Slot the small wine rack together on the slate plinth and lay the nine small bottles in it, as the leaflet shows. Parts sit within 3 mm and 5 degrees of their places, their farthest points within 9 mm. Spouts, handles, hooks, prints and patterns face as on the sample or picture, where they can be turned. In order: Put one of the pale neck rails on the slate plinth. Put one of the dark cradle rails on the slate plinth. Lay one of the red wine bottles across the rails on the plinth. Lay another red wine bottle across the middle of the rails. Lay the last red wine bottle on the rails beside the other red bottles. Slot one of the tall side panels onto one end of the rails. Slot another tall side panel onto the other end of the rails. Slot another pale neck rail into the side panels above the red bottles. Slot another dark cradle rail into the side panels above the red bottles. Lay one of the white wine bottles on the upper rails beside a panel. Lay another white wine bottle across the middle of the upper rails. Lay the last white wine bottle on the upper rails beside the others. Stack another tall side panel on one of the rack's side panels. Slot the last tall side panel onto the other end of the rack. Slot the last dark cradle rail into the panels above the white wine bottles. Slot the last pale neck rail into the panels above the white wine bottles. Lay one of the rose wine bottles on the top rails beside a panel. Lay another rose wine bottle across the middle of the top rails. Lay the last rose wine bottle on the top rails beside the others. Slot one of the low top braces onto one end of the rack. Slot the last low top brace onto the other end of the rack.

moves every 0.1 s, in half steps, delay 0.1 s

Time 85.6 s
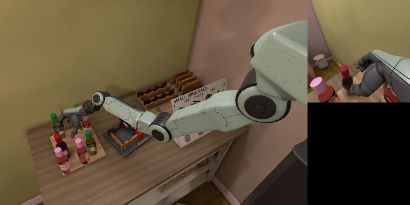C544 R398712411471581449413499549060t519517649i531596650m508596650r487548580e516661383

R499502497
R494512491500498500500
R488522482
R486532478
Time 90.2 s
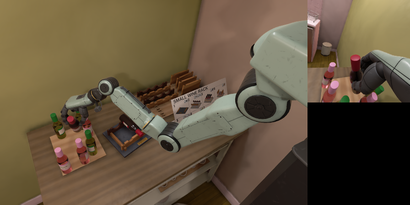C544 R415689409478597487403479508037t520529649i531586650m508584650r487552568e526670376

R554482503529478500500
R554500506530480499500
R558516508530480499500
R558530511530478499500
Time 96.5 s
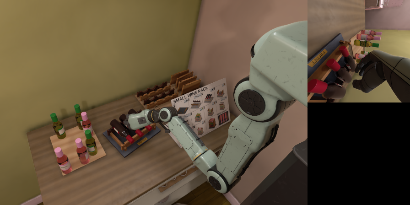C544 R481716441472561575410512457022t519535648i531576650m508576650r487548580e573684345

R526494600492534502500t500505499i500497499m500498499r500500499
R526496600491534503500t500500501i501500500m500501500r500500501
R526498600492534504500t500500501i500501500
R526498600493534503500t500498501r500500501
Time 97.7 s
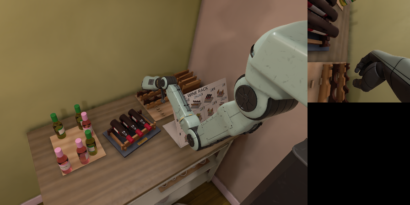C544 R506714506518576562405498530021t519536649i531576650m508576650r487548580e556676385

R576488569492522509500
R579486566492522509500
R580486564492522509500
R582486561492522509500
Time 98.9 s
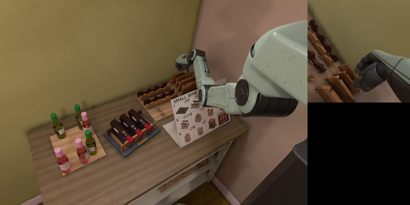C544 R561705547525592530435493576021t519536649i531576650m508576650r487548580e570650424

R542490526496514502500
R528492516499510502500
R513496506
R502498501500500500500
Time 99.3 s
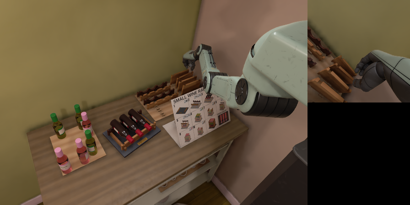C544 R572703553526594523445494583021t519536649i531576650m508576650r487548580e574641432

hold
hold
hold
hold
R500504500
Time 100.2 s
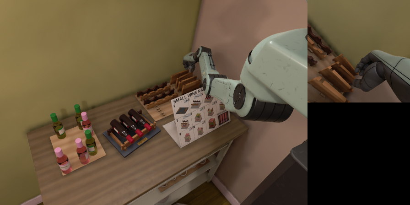C544 R572708554526594523445494583021t519536649i531576650m508576650r487548580e574644432

R500550500e500540500
R500542500e500540500
R501536498e501542498
R500522500e499540497
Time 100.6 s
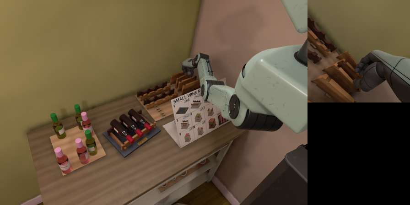C544 R572719554526594523445494583021t519536649i531576650m508576650r487548580e574653432

R500508500e499520497
hold
hold
hold
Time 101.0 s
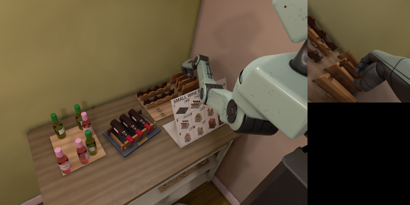C544 R572721554526594524445494583021t519536649i531576650m508576650r487548580e574658432

hold
hold
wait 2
R499514497
R501530496t500502500i500499500m500499500
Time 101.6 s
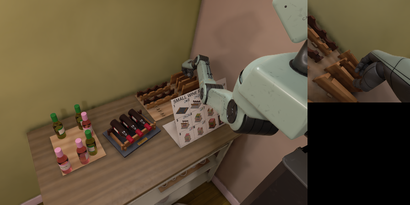C544 R572721554526594524445494583021t519536649i531576650m508576650r487548580e574658432

R501536498t500503499
R502532501t500507498i500498499m500497499r500500498
R500528500t500501500i500501500m500501500r500500499
R499522497t500502500i500499500m500499500
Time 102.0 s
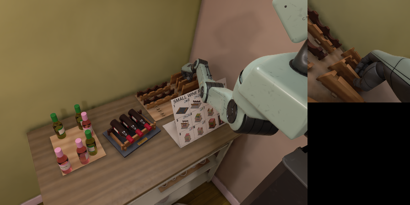C544 R572729553526594523445495583015t520541648i531575649m508575649r487548579e574657433

R500510500t501505499i500498500m500498500r500501497
Rt501509498i499495499m500496499r500500496
R500500500t500496501i500500501m500500501r500500502
Rt499495502i500502501
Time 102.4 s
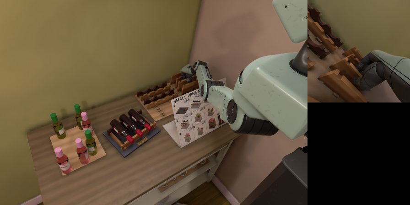C544 R572731553526594524445494583009t520545647i530573649m508573649r487549576e574655434

Rt500504499i500498499m500497499r500500502
Rt502518494i499491497m499491496r500500497
Rt503526491i498488496m499488495
Rt502521492r500500496
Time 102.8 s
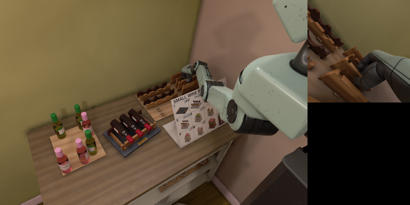C544 R572731553526594523445494583007t520545647i530572649m508571649r487548577e574655434

Ri499490497r500500497
R500496500r500500497
R500484500r500500497
R500470500r500501497
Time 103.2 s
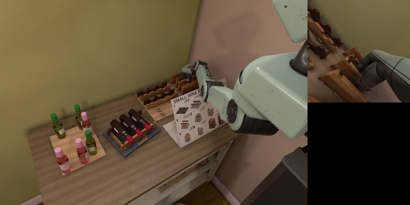C544 R572731553526594523445495583006t520546647i531571649m508571649r487548573e574656434

R500454500
R498446499r500501497
R500452500
R500466500
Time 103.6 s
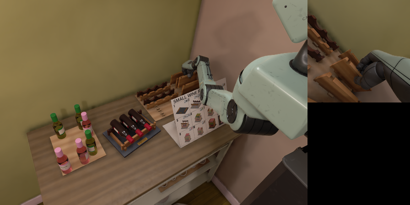C544 R572720553526594524445494583006t520546647i531571649m508571649r487550570e574659432

R500484500r500501498
hold
R500498500
hold
hold
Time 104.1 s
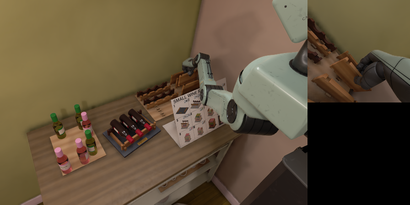C544 R572717553526594523445494583006t520546647i531571649m508571649r487551568e574660431

hold
R492488494500496500500
R480476484502490501500
R460472466502482501500
R440474449499474502500
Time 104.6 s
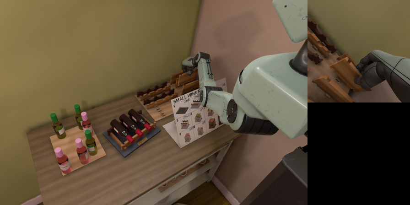C544 R570715552524594525442494581006t520546647i531571649m508571649r487551567e574662430

R429476437499470502500
R426480430500470500500
R429486423499472502500
R431488419499472502500
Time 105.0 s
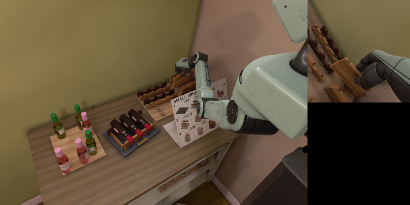C544 R555710539518594530426493567006t520546647i531571649m508571649r487551567e570673420

R435490417497472501500
R434490416497472501500
R434492419499472502500
R433492418499470502500t501519492i498489496r500501500
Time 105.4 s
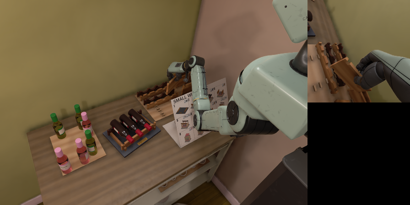C544 R540707521511594533413493549006t520546647i531571649m508571649r487551567e567682409

R431492419497470501500
R431494419497470501500
R431494419497472501500
R430494421499472502500
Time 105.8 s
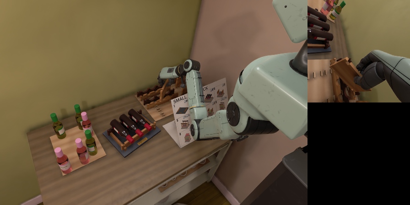C544 R525705503503594535405493529006t520546647i530571649m508571649r487552567e564688401

R430494421499470502500
R431492419497470501500
R431492419497472501500
R431494419499470502500
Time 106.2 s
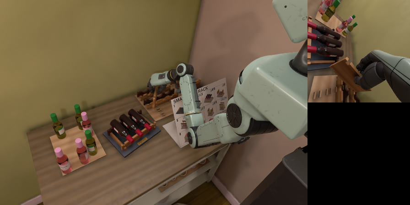C544 R509704485495594535401492507006t520546647i530571649m508571649r487552567e560691394

R431494419499470502500
R430494421500470500500
R430494421498470499500
R431494419497470501500
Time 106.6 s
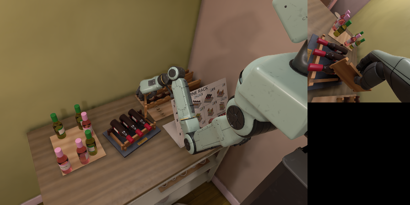C544 R494702467488593534401493485006t520546647i530571649m508571649r487552567e556693388

R433496421499470502500
R433496421499470502500
R433498421499470502500
R433500421499470502500
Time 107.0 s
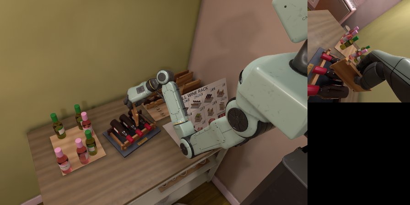C544 R478701449481593530408493463006t520546647i530571649m508571649r487552567e551694384

R433506421497466501500
R437514426498466499500
R451524440500468500500
R466532458500472500500
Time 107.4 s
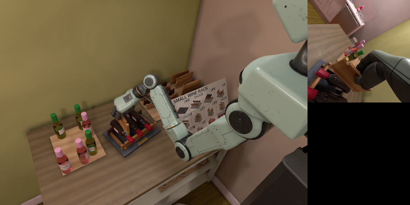C544 R463703431474594524420493441006t520546647i530571649m508571649r487552567e545693381

R481536475500480500500
R492536490499490502500
R499532497499496502500
R501526498
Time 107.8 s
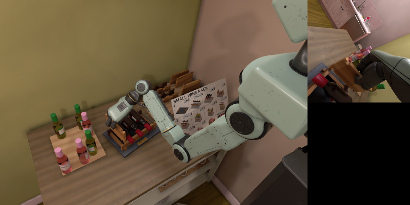C544 R458711424471594520430493429006t520546647i530571649m508571649r487552567e544694379

R500516500
hold
hold
hold
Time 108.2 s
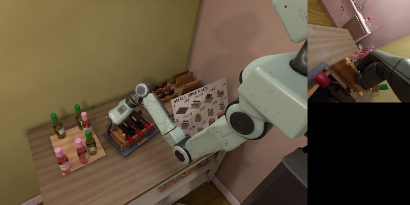C544 R458715424471594520430493429006t520546647i530571649m508571649r487552567e544694378

R502500501499498502500
R502504501496498502500
R502506501
R499508502
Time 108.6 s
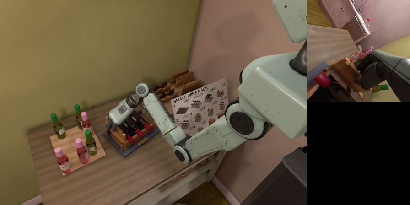C544 R458715424470594518431491428006t520546647i530571649m508571649r487552567e545694379

R500510500
R501510498
R500506500
R500504500
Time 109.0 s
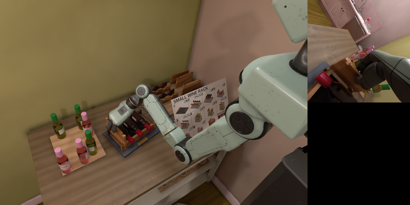C544 R458717424470594518431491428006t520546647i530571649m508571649r487552567e545694378

hold
hold
hold
R502500501
R502502501
